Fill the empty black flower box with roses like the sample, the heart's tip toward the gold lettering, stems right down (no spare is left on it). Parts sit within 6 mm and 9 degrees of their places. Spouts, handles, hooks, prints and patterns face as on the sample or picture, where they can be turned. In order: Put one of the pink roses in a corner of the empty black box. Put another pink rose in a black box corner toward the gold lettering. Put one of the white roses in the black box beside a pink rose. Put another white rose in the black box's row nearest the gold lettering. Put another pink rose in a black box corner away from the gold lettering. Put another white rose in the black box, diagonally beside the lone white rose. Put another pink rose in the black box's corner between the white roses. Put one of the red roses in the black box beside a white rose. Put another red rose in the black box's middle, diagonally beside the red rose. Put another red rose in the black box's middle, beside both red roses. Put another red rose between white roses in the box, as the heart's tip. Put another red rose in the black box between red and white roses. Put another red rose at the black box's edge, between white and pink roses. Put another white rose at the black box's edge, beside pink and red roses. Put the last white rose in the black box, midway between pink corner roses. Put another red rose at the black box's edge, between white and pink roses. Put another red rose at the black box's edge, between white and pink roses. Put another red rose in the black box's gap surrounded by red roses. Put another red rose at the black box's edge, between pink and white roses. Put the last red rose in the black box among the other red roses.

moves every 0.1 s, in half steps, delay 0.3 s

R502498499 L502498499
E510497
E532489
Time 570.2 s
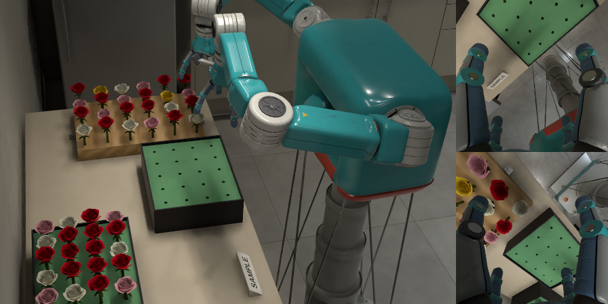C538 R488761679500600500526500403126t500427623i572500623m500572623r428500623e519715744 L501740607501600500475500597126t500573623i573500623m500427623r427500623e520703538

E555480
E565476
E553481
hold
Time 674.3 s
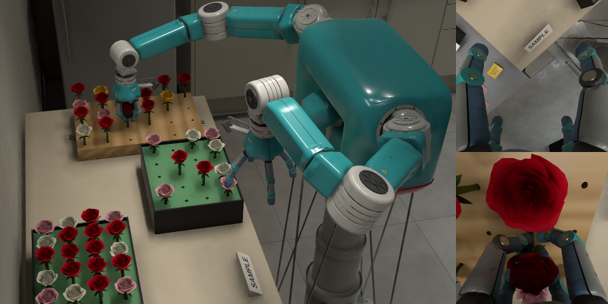C538 R429807689500600500446500416008t500491623i516500623m500512624r489500624e494738715 L519739537500600500475500597126t500573623i573500623m500427623r427500623e558703478

R502484500t500500499i493500499
R502466500
R508442495
R517428484t500506497i494500496m500490496r510500495
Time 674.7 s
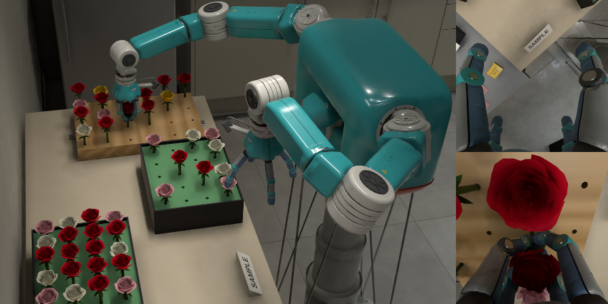C538 R429807689500600500446500416005t500492624i510500624m500511625r491500625e494738715 L519739537500600500475500597126t500573623i573500623m500427623r427500623e558703478

R535428465t500510494i489500492m500485492r516500491e506462522
R551438445i488500492m500484492r517500491e506464520
R560452434r515500491
R564462430t500508496i489500494
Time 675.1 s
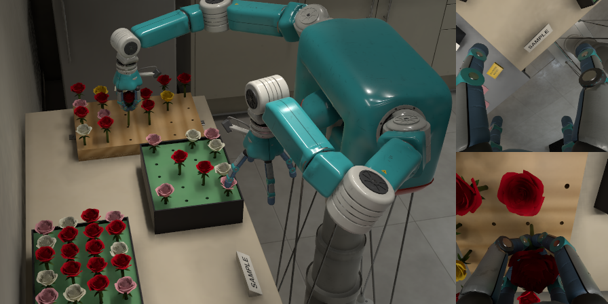C538 R431794686500600500445500416003t500493623i508500623m500510624r491500624e495733718 L519739537500600500475500597126t500573623i573500623m500427623r427500623e558703478

R566466428
R566470428
R566474428
R567478427m499485491
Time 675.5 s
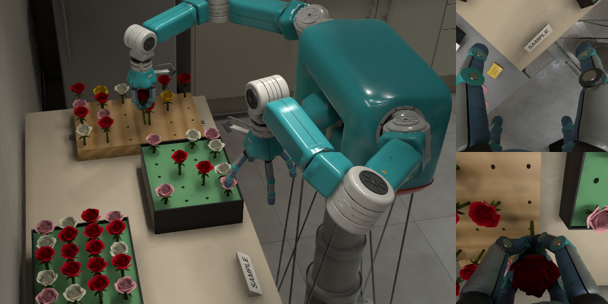C538 R444785671500600500445500416002t500494623i507500622m500509624r492500623e496727722 L519739537500600500475500597126t500573623i573500623m500427623r427500623e558703478

R567480425
R567480425
R567484423
R567486423e478498454
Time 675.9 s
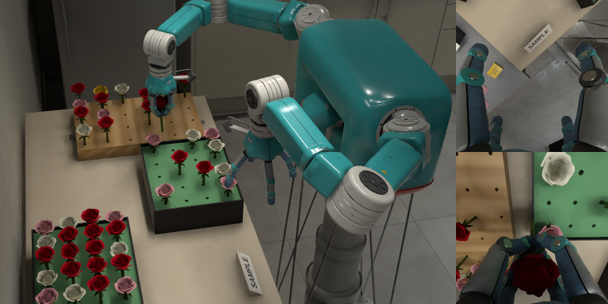C538 R458780655499600500445500416002t500494623i507500622m500509624r493500623e494726719 L519739537500600500475500597126t500573623i573500623m500427623r427500623e558703478

R567492425
R566500428
R556514438500500498500
R542522454
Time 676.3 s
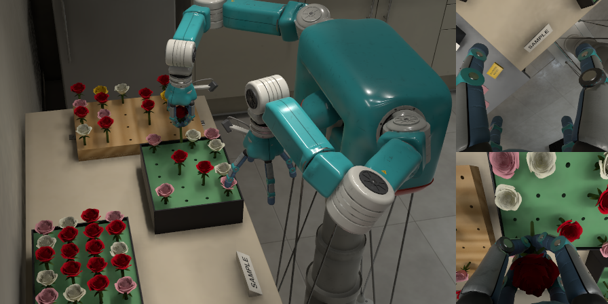C538 R473777638499600500445500416002t500494623i507500622m500509624r493500623e490726710 L519739537500600500475500597126t500573623i573500623m500427623r427500623e558703478

R524526476
R511524493
R504512500
hold
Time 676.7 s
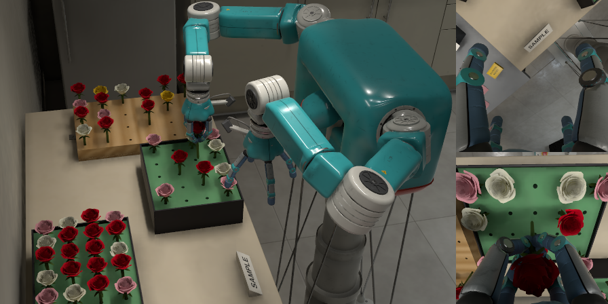C538 R484781626500600500446500416002t500494623i507500622m500509624r493500623e486729699 L519740537500600500475500597126t500573623i573500623m500427623r427500623e558703478

hold
R500508500
R500520498
R500524498
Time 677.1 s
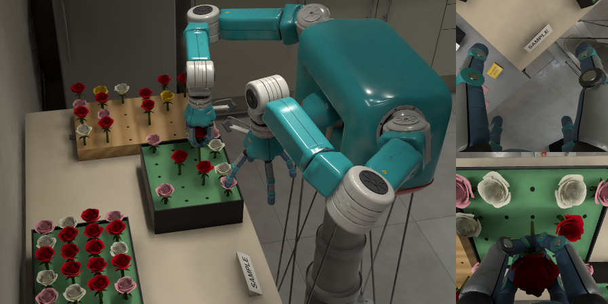C538 R484783625500600500445500416002t500494623i507500622m500509624r493500623e486731698 L519739537500600500475500597126t500573623i573500623m500427623r427500623e558703478

R500524498
R500522500i489501494m499485491r514501492
R500518500
R502518500i489501494m499485491r514501492
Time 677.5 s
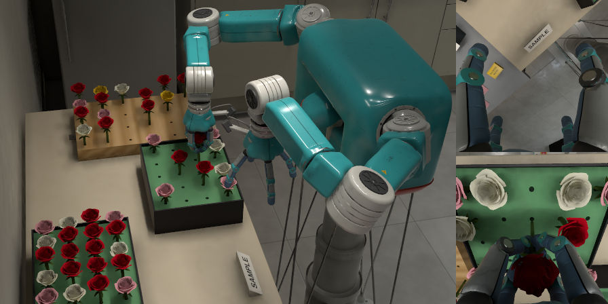C538 R484788625500600500445500416001t500494623i507500622m500509624r493500623e486734697 L519739537500600500475500597126t500573623i573500623m500427623r427500623e558703478

R504518502i489501494m499485491r514501492
R504526504t500509495i488501493m499483490r516501491
R506532503t500510494i486501492m499482489r518501489
R506534503t500511493i484501490m499480487r519501488
